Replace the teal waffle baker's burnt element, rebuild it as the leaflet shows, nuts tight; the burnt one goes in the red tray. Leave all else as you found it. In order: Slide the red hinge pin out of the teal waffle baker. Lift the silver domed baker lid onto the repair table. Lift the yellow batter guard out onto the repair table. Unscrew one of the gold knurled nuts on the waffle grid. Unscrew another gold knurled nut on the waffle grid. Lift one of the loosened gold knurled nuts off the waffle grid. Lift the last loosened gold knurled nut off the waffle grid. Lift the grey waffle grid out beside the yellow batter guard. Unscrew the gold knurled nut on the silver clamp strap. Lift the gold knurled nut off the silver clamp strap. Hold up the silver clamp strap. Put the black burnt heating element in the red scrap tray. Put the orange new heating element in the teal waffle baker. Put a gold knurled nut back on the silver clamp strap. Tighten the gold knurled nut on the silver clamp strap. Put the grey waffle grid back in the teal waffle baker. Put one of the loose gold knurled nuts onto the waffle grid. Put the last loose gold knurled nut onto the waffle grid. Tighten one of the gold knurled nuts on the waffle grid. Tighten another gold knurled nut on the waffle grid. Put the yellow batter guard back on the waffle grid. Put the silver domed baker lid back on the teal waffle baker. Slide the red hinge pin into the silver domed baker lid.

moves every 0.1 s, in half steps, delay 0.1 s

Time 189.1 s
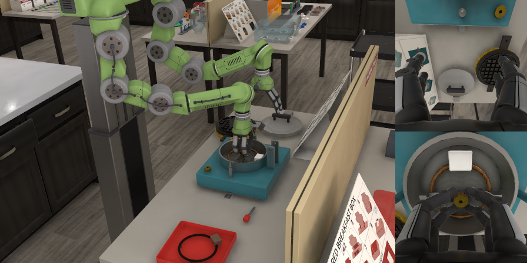C528 R535742655500600499467499406012t518486647i518514646m482514646r482486647e458677648 L560720707500600500410500544126t518574646i518426647m482426646r482574646e489681727

R497498499500378500500
R498498501500386500500
R498498501500426500500
hold
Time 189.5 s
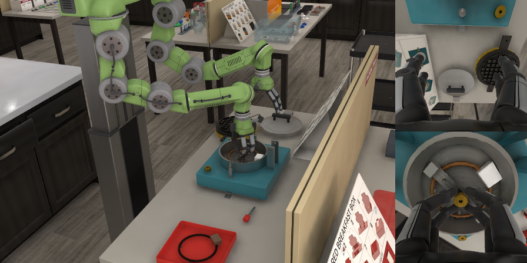C528 R535742656500600500541500409012t518486647i518514646m482514646r482486647e458674648 L560720707500600500410500544126t518574646i518426647m482426646r482574646e489681727

hold
R497500499500500500500
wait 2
R497498499502502499500t500503500i500498500m500498500r500503500
Rt500505500i500496500m500496500r500505500
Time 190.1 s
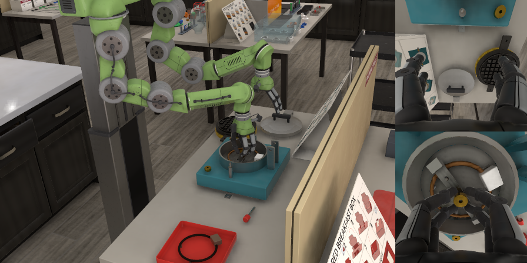C528 R535742655500600500552500415012t518486647i518514646m482514646r482486647e458674648 L560720707500600500410500544126t518574646i518426647m482426646r482574646e489681727

R496500500499504498500t500505500i500495500r500505500
Rt500505500i500495500m500496500r500505500
R497498499500504500500t500505500i500495500m500496500r500506500
R497498499500512500500i500495500m500496500r500501500
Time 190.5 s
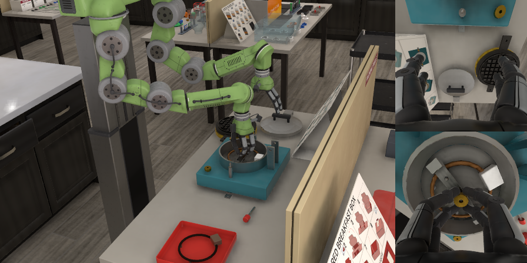C528 R535742656501600500551500414003t518491647i518511646m482510646r482490647e457674648 L560720707500600500410500544126t518574646i518426647m482426646r482574646e489681727

R497500499500552500500i500500499m500495500
R497500499500594500500t500508496i500489495m500490496r500513494
R497500499500616500500t500523486i500470481m500471481r500533480
R497498499500622500500t500534475i500455464m500457463r500546462
